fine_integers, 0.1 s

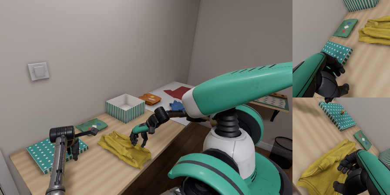R 464 -6 86, 0 0 -100, 94 33 0, 27, tips 15 26 124, 21 68 125, 4 68 125, -12 69 122, -28 70 109. L 608 258 118, 1 -1 -100, -86 51 -1, 26, tips 15 -26 124, 21 -67 125, 4 -68 125, -13 -67 122, -28 -70 109. Base. Camera 52 498 648, 55 -73 -41, -79 -61 5
46377,-611,8641,18158,25614,31,2736,1523,2566,12429,2105,6780,12498,414,6824,12540,-1246,6894,12198,-2776,7038,10899,60850,25803,11757,-15588,27214,-160,2646,1497,-2608,12387,2065,-6741,12519,398,-6766,12514,-1272,-6743,12195,-2778,-6981,10932,0,0,0

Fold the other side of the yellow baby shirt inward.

44894,-191,8102,19366,24714,25,2809,1549,2630,12434,2106,6759,12551,417,6761,12519,-1243,6900,12195,-2776,6972,10902,60876,25788,11764,-15583,27215,-180,2646,1492,-2619,12387,2067,-6809,12492,386,-6792,12532,-1270,-6751,12193,-2772,-6988,10930,3,18,-1
